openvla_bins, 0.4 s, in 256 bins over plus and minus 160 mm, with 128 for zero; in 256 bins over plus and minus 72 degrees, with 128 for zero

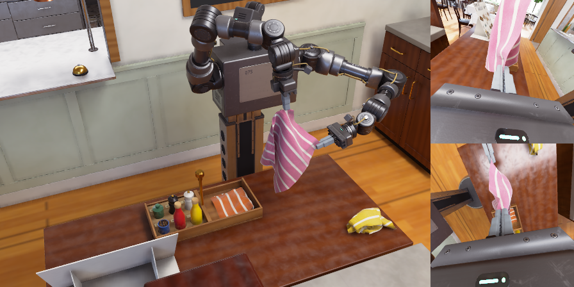R 255 -135 1599, 17 79 59, 25 55 -80, 2. L 408 7 1760, -90 42 -9, -33 -53 78, 2. Base. Camera 1272, -4 -82 -57

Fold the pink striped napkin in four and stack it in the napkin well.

124 127 140 130 131 122 9 147 102 132 134 137 115 9 128 128 128
